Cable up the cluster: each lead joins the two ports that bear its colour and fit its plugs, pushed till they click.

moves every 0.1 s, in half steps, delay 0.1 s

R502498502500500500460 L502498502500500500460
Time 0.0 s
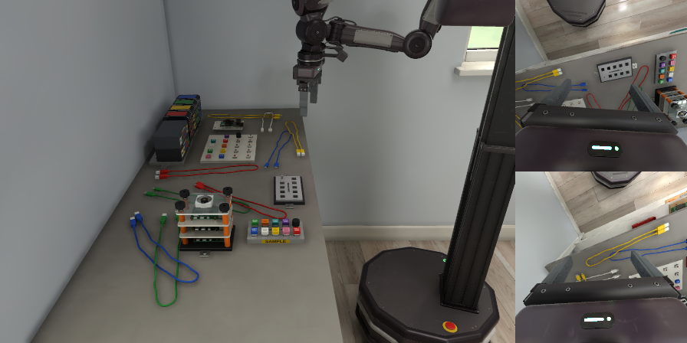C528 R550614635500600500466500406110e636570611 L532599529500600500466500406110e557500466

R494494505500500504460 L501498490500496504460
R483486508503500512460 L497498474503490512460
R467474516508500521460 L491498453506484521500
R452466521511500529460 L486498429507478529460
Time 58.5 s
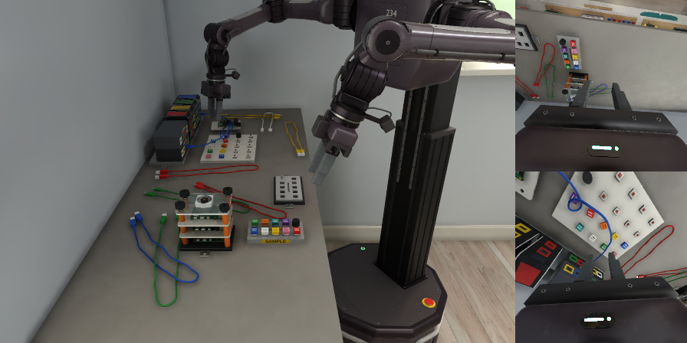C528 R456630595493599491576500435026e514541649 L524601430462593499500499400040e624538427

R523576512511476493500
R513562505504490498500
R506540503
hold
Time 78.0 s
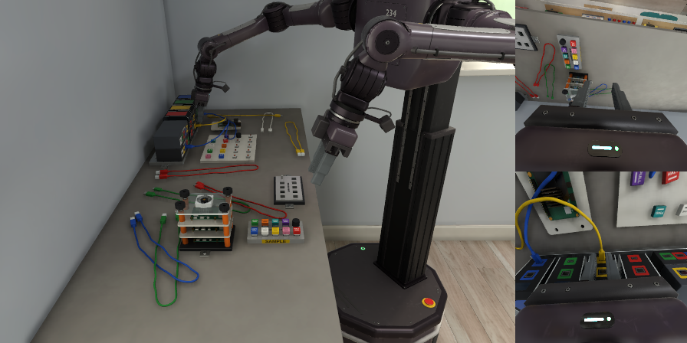C528 R436642637480598500507501400016e518547654 L524601430462593499500499400040e624538427

R549438527498442502500
R554454530498434500500
R554468530500432500500
R558476532500432500500
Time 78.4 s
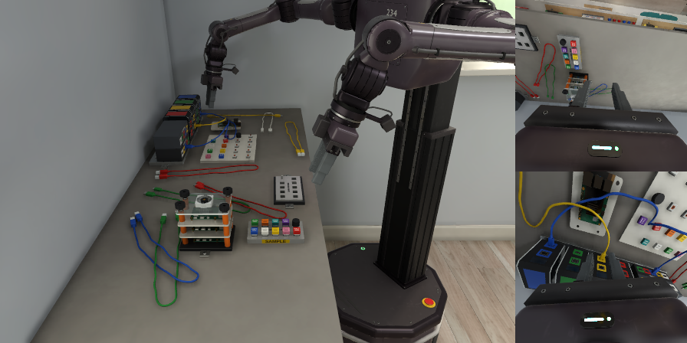C528 R446632643481598491546501411027e527543662 L524601430462593499500499400040e624538427

R562482536498432500500
R564488537498432500500
R565494539500430500500
R564496537500430500500
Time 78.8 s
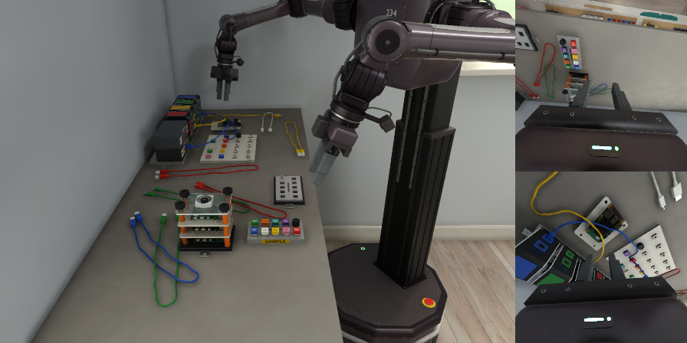C528 R459629651488598482584500446027e537539669 L524601430462593499500499400040e624538427

R566498537498432500500
R569498539498432500500e521498510
R569498539500432500500
R567498539500432500500
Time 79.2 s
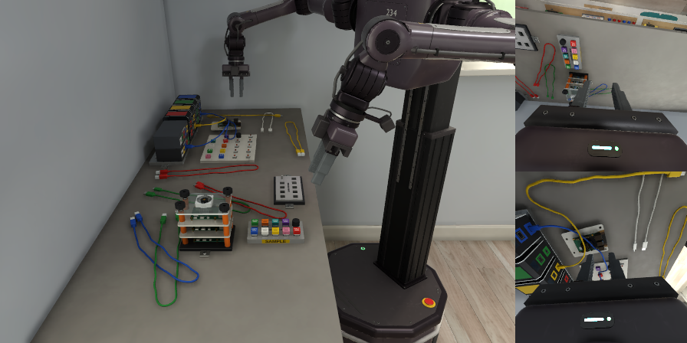C528 R473628660499597477600500496027e544537671 L524601430462593499500499400040e624538427

R567500539500430498500
R567500539500430500500e510474501
R567502539498432500500e508464499
R569506539500432498500e504468498
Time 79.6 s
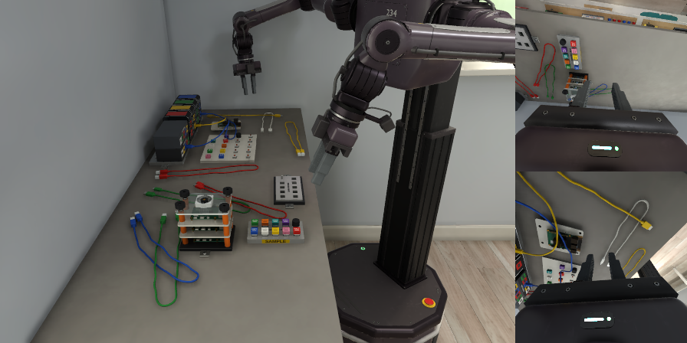C528 R488629669511597480588500547027e548534673 L524601430462593499500499400040e624538427

R569510539500432500500
R571522541498432500500
R573536544500432500500
R567550539500438500500
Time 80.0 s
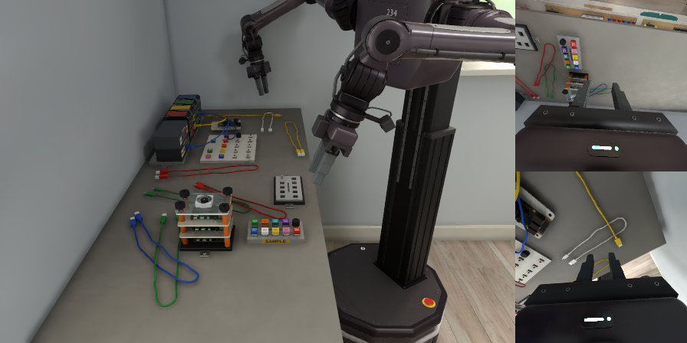C528 R503633678521597487553500585027e550527673 L524601430462593499500499400040e624538427

R554564530500452500500
R536564518500468500500
R517550508500486500500
R506530503
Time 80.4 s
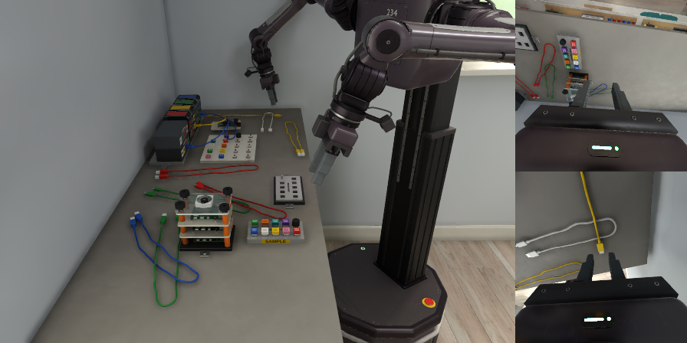C528 R513646684524597494523500597027e549527672 L524601430462593499500499400040e624538427

hold
R502500500
hold
hold
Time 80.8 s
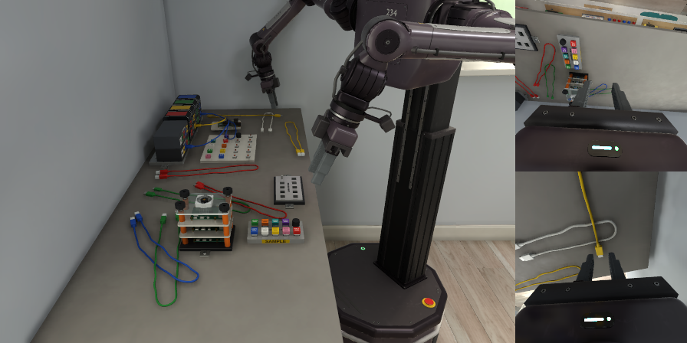C528 R513649684524597494523500597027e547528672 L524601430462593499500499400040e624538427

hold
hold
R504498498
hold
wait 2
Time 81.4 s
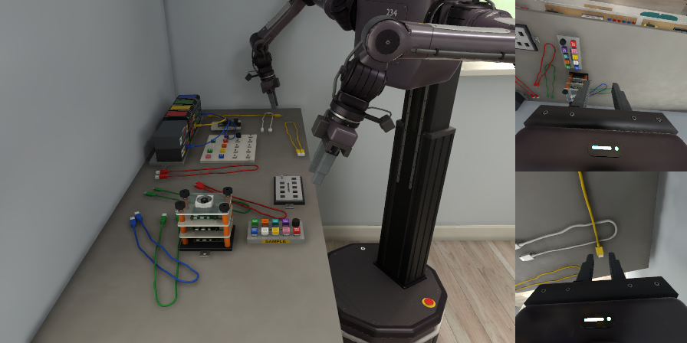C528 R513649684524597494524500597027e547528672 L524601430462593499500499400040e624538427

R506518495500494500500
R509538491500488500500
R511546491500490502500
R511542495500494502500
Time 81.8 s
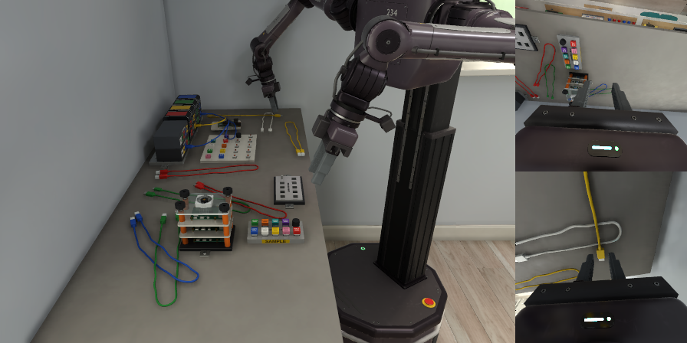C528 R514655682524597495518500598027e546530671 L524601430462593499500499400040e624538427

R510528497
R506512499
hold
hold
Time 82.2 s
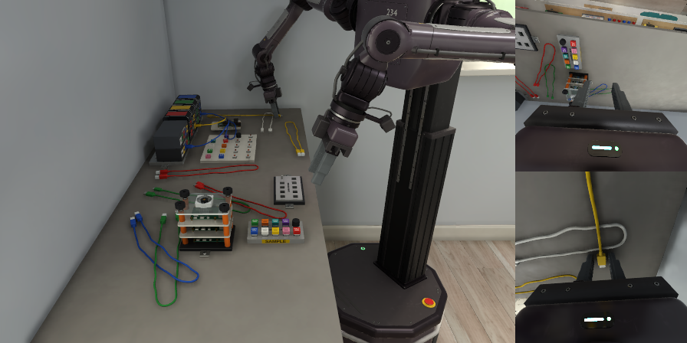C528 R515660682523597496516500599027e543533671 L524601430462593499500499400040e624538427

hold
R504502500500500500473
hold
hold
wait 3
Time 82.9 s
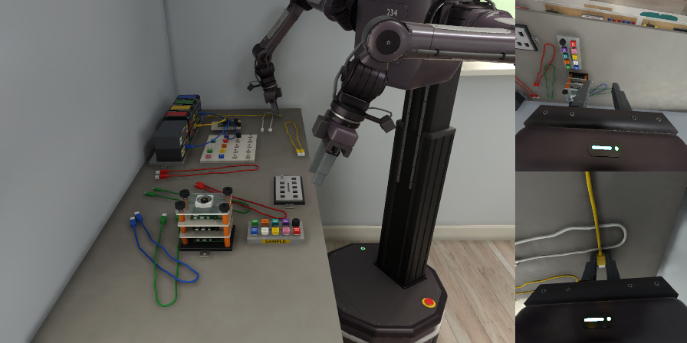C528 R515660682523597496516500599015e543533671 L524601430462593499500499400040e624538427

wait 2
R502482500500502498500
R499458494500506498500
R485436471498520500500
R472424447494536501500e533480508
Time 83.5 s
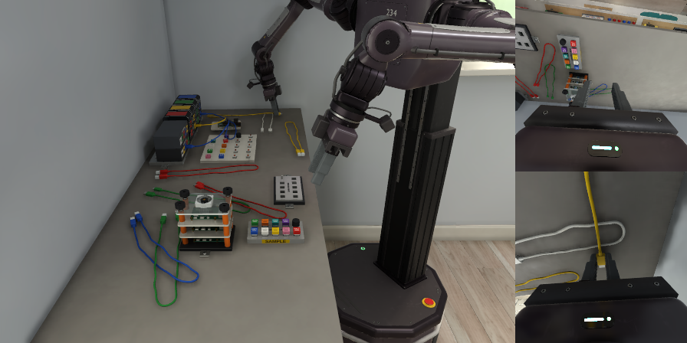C528 R514656681524597496519500598014e545530671 L524601431462593499500499400040e624538427

R464422431492548501500e533488508
R460424424492556503500e531490507
R457424422492558503500e531492507
R457426422492556503500e531498507
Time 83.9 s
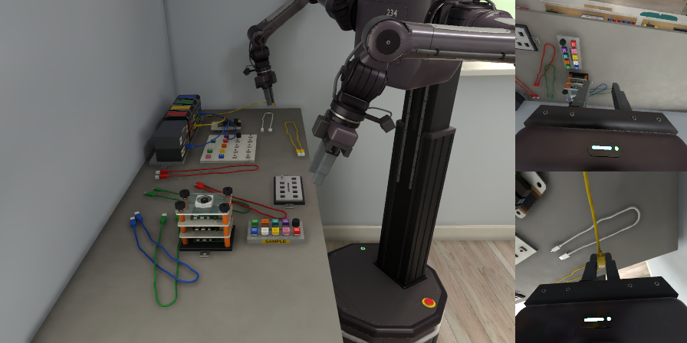C528 R506639668519597484551505586014e553526673 L524601430462593499500499400040e624538427

R457428420492556505500
R457428418492558505500
R459432416492562503500
R458438412490564501500
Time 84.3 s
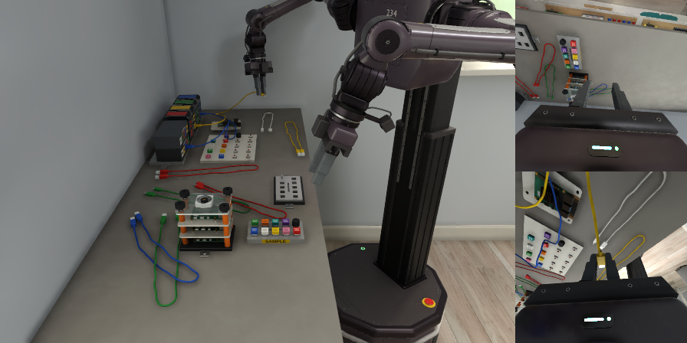C528 R496623650506596473582511556014e561526675 L524601430462593499500499400040e624538427

R458446408488566501500
R460454406486568500500
R464462405484568500500
R464468407482568502500e492530503
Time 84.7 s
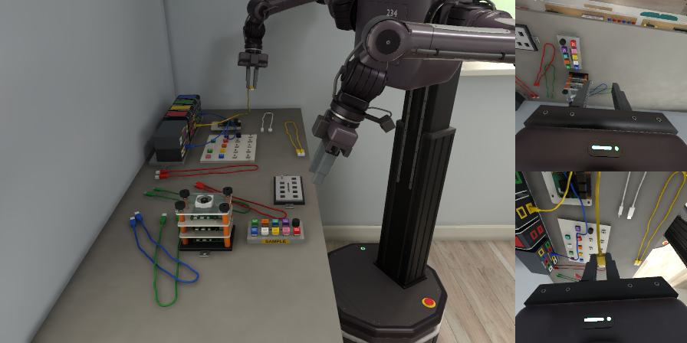C528 R485610627488593466599514501014e563530676 L524601430462593499500499400040e624538427

R466474407482568504500
R466480407482568504500
R464494411486570503500
R460508414490572503500
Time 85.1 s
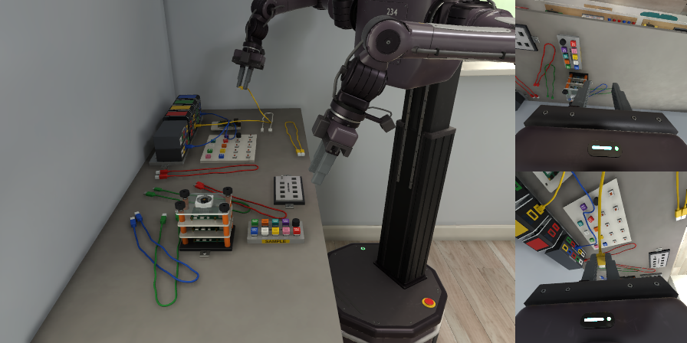C528 R478606609470589465589514457014e560534676 L524601430462593499500499400040e624538427

R455530420494572499500
R450552429497570492500
R448574443498564486500
R449588457500558482500
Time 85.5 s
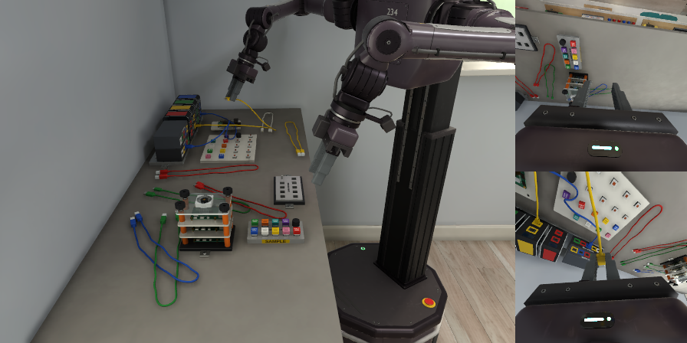C528 R468612591456588482554510416014e535539667 L524601430462593499500499400040e624538427

R452594465500552478500
R455596471498548478500
R453596473496544478500
R445592476494540481500e446538407
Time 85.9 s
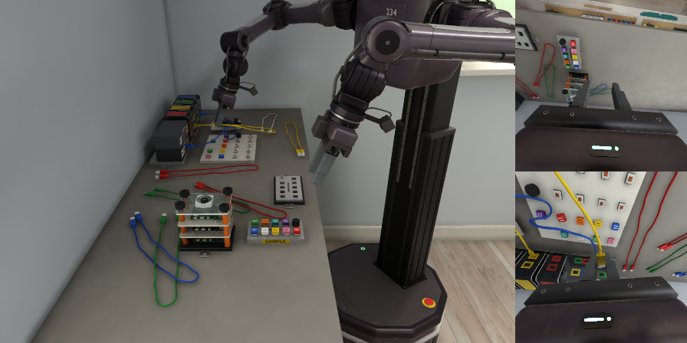C528 R456633583467594498517504402014e513549648 L524601430462593499500499400040e624538427

R432574483495526487500
R421552493498512496500
R436532499
R456518503
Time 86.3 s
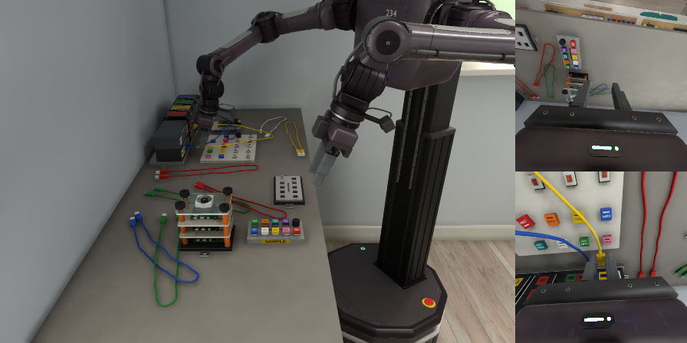C528 R441651578477597501496500400014e504556630 L524601430462593499500499400040e624538427

R478506504
R496500502
hold
hold
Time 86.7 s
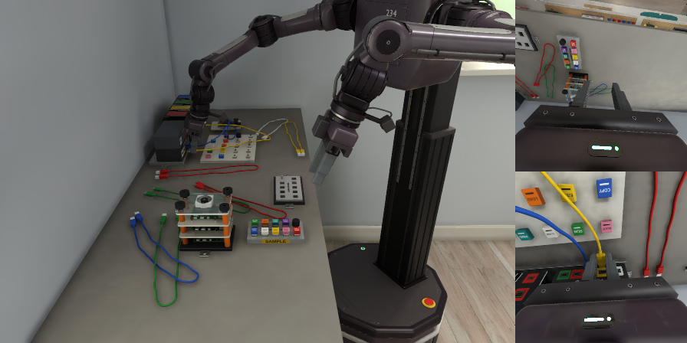C528 R435653579477597501496500400014e502558625 L524601430462593499500499400040e624538427

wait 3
R502498502
hold
hold
R500498502
R498496502
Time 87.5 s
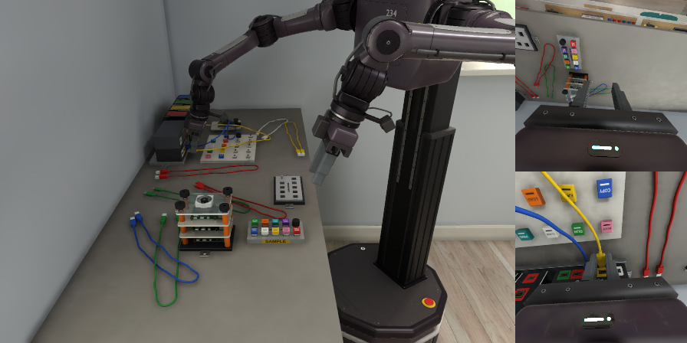C528 R435653579476597501496500400014e502558625 L524601430462593499500499400040e624538427

R496492500
R494490499
R494494499
R492496501
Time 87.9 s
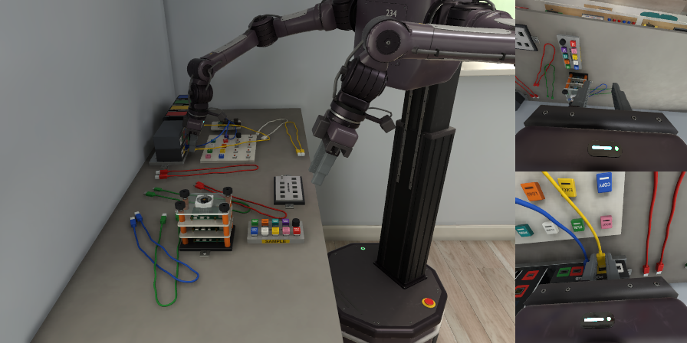C528 R433652579476597501496500400014e502558625 L524601430462593499500499400040e624538427

R490498503
R492498501
R492498503500500500500
R488500503
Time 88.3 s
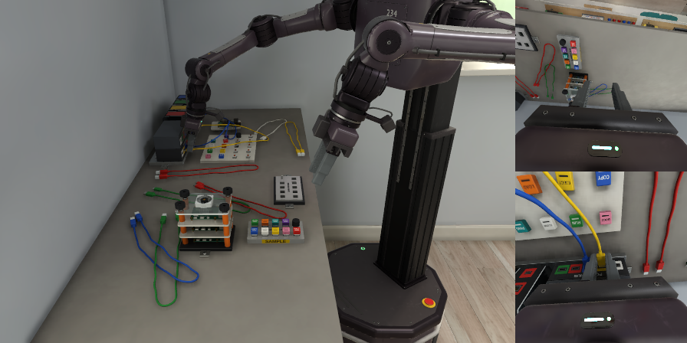C528 R432652579477597501496500400014e502558623 L524601430462593499500499400040e624538427

R486500503
R484500504
R482500502
R480500502
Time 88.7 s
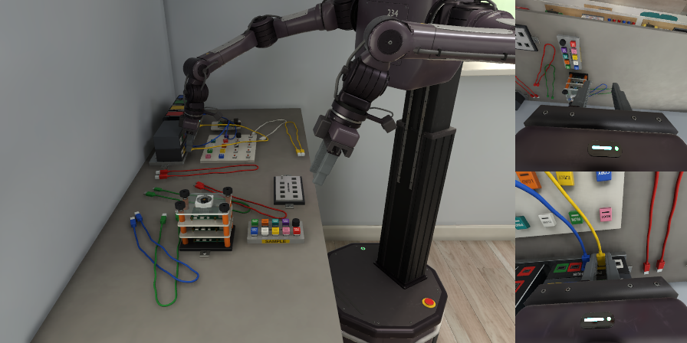C528 R431652579478598501497500400014e501558621 L524601430462593499500499400040e624538427

R476500503
R472500503
R468500503
R496504502500500500500
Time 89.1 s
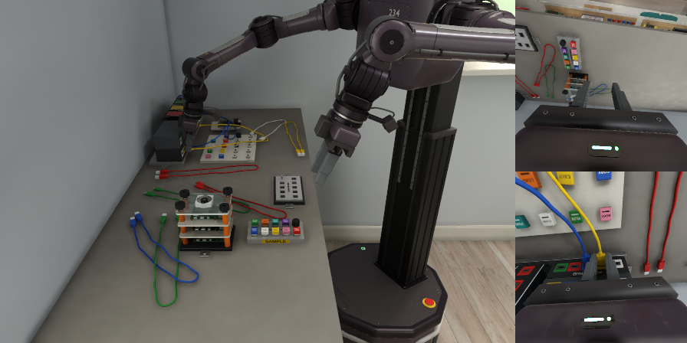C528 R431652579480598501497501400015e501558618 L525601430462592500500499400040e624538427

R496502502498500504500
hold
hold
hold
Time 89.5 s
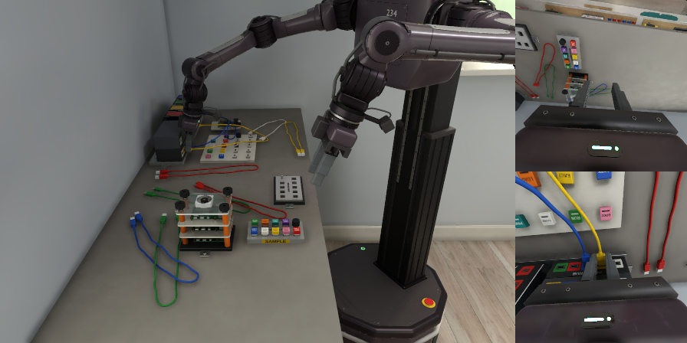C528 R430652579479598501497500400014e501558620 L524601430462593500500499400040e623538427

hold
R500498502500502504500
R504498502
hold
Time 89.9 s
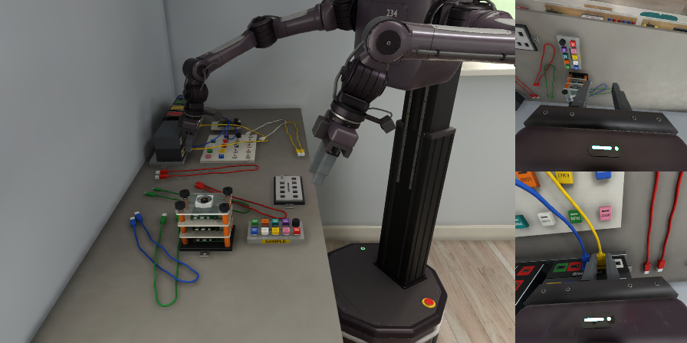C528 R430652579477597501497501400014e501558621 L524601430462593500500499400040e624538427

hold
hold
hold
hold
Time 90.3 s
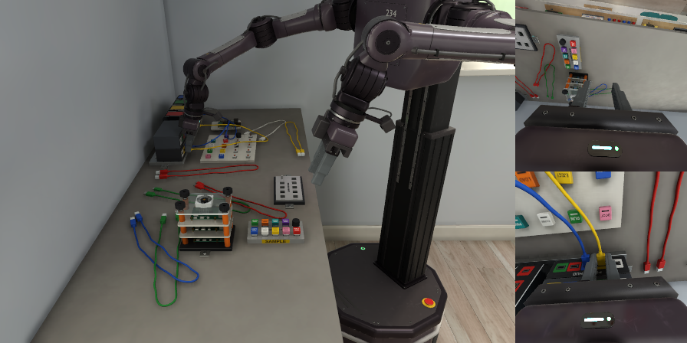C528 R430652579477597501496500400014e501558622 L524601430462593499500499400040e624538427

hold
hold
hold
R506498501500500500510
R506498501500500500505
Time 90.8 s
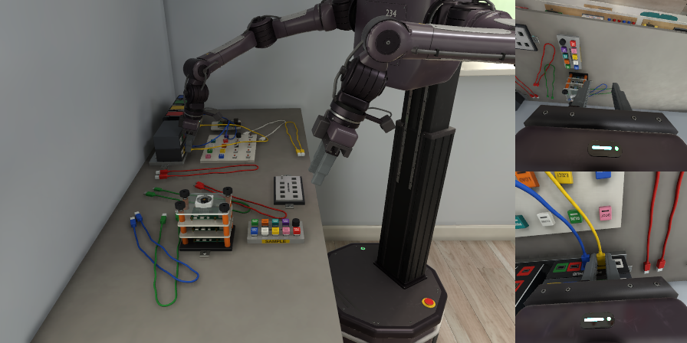C528 R430652579477597501497500400014e501558622 L524601430462593499500499400040e624538427

hold
hold
hold
hold
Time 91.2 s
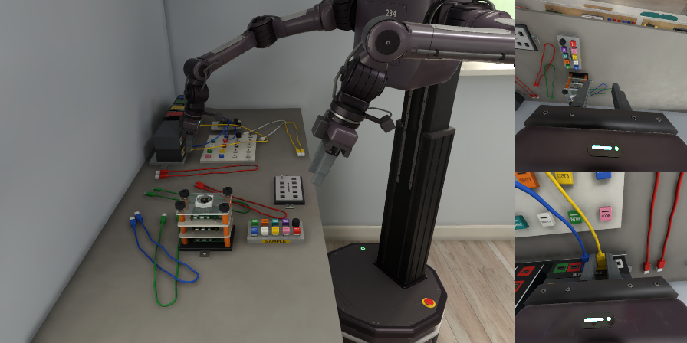C528 R431652579477597501497500400019e501558622 L524601430462593499500499400040e624538427

R502494504
R508476503
R515452506
R530430519500500500497
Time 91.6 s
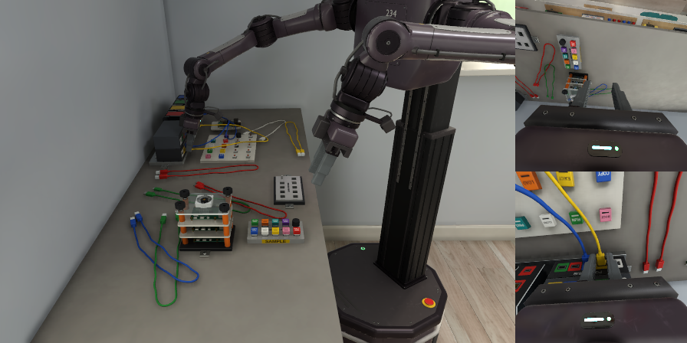C528 R431650579477597501497500400019e502557623 L524601430462593499500499400040e624538427

R546422535
R558426554500500498500
R568436569500500496500
R575454576
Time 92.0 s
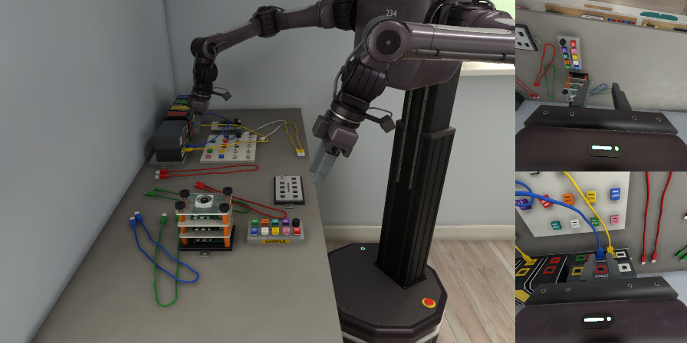C528 R440635586477597501497500400016e506551638 L524601430462593499500499400040e624538427

R579472582500500496500
R581484584
R584492585500500496500
R583496583500500496500
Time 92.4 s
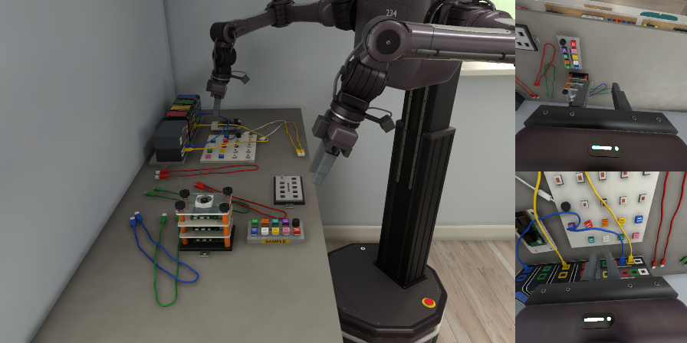C528 R459627606479598501497500400016e525544661 L524601430462593499500499400040e624538427

R581498584
R581500584500500496500
R581500584e593472542
R581500584e602476535
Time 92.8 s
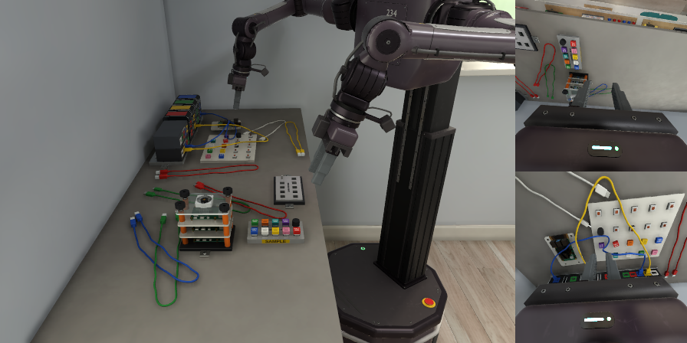C528 R475627623481598500497500400016e540537670 L524601430462593499500499400040e624538427

R581500584500500498500
R584502585500500496500
R581506584500500496500
R581514584
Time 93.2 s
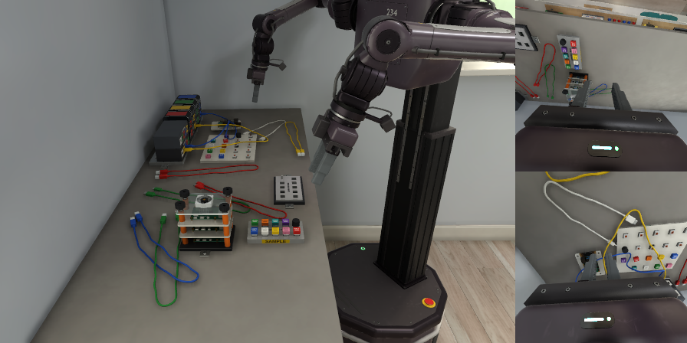C528 R493627641483599500497500400016e564531676 L524601430462593499500499400040e624538427

R579524582500500498500e578476492
R577536578500500498500e567486491
R572548573e547492491
R559562562500500498500e524500497
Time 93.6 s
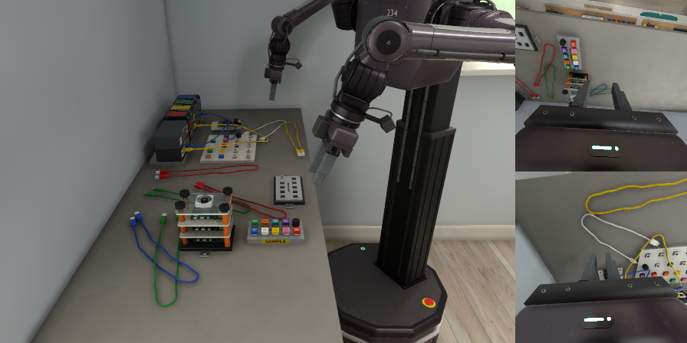C528 R510633659485599500497499400016e583525674 L524601430462593499500499400040e624538427

R545568545
R525558523
R509542509502500500500
R502520502
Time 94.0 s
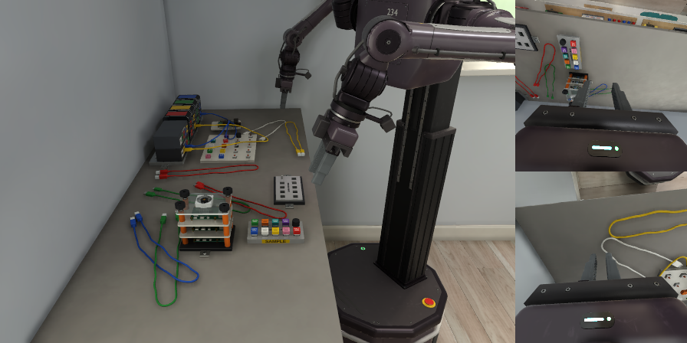C528 R520647669486599500497499400016e584526674 L524601430462593499500499400040e623538427

hold
hold
hold
hold
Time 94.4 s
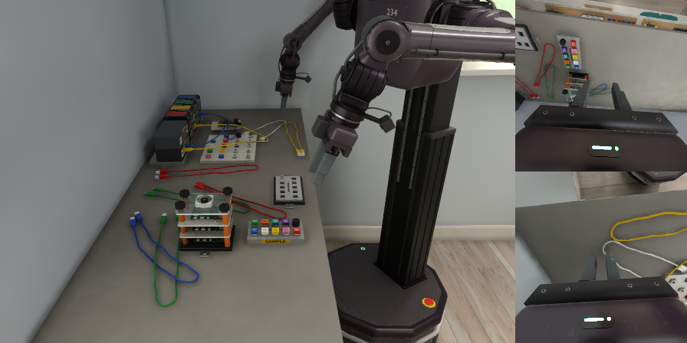C528 R520649670486599500497500400016e583527675 L524601430462593499500499400040e623538427

R502500498
hold
R502498498
hold
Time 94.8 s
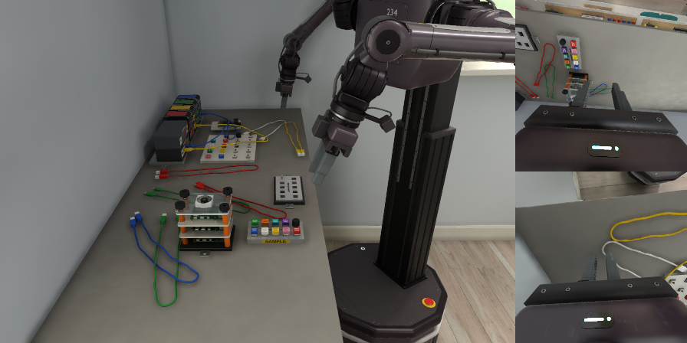C528 R520649669486599500497500400016e583527675 L524601430462593499500499400040e623538427

hold
R502502500
R500512498
R496524496
R494532497
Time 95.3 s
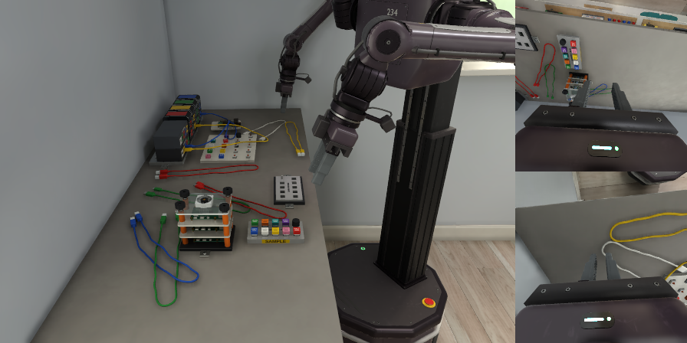C528 R520651669486599500497500400016e582528675 L524601430462593499500499400040e623538427

R496534498
R496530498
R498524500
R500516500
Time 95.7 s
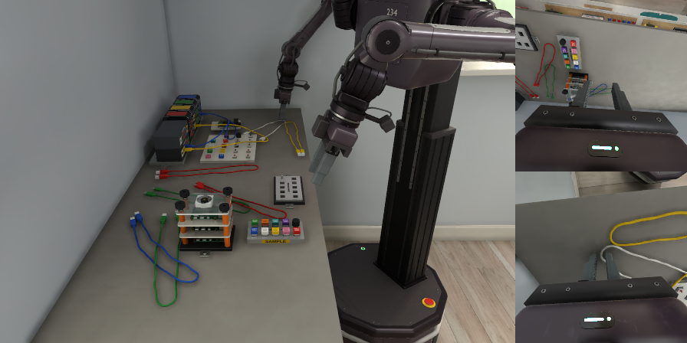C528 R519658669486599500497500400016e576531676 L524601430462593499500499400040e623538427

R502510500
hold
hold
R502504498500500498484
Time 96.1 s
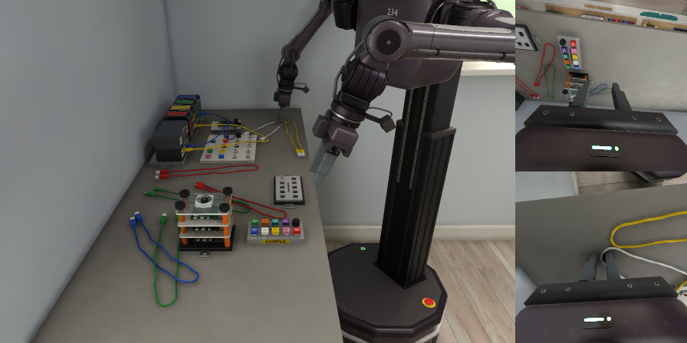C528 R518660669486599501497500400016e575533676 L524601430462593499500499400040e623538427

hold
hold
hold
hold
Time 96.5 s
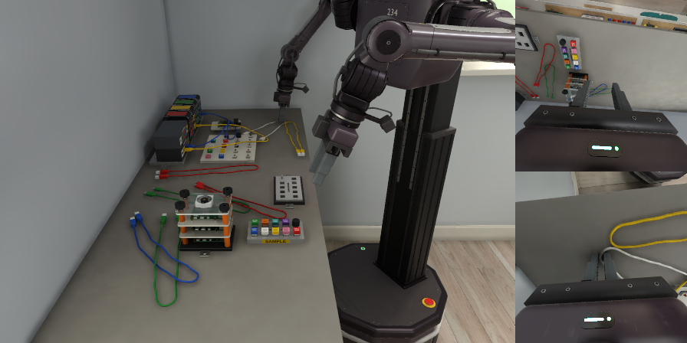C528 R518660668487599500497500400005e574533676 L524601430462593499500499400040e623538427

hold
hold
hold
R510496517
R518490532e524494497
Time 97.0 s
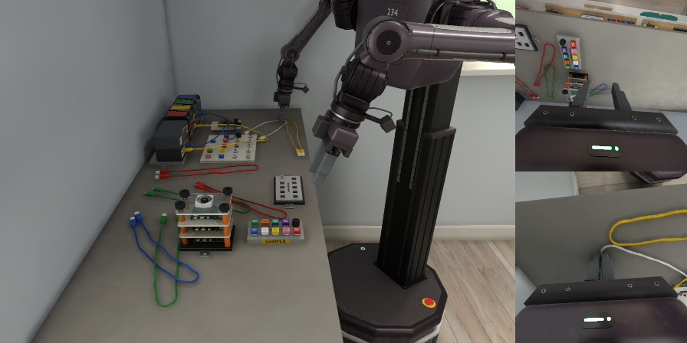C528 R518660669487599500497500400003e574533676 L524601430462593499500499400040e623538427

R521488544
R525490548
R525496550
R523502548
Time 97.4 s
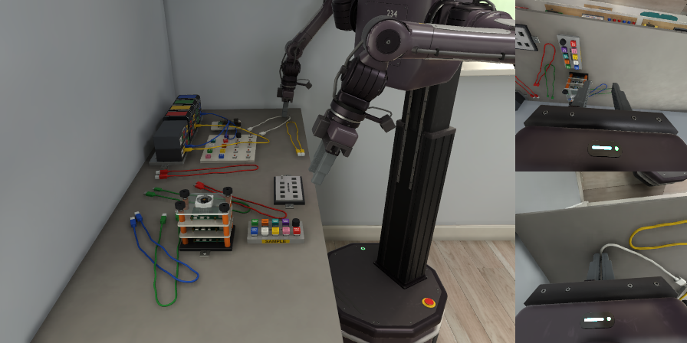C528 R523658678487599500497500400003e579531676 L524601430462593499500499400040e623539427

R518506540
R515510531
R510506515
hold
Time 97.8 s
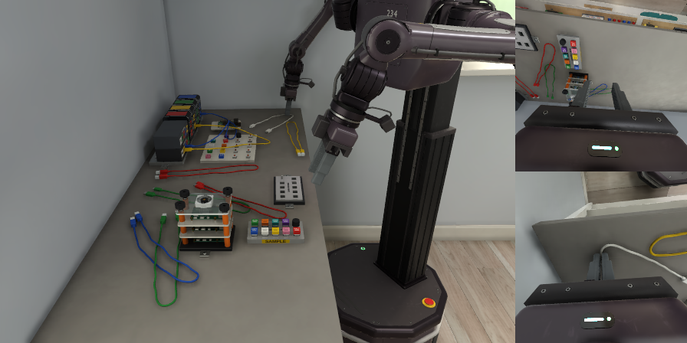C528 R527660686487599500497500400003e580530676 L524601430462593499500499400040e623539427

hold
R502500500
R502500502500500502513
hold
hold
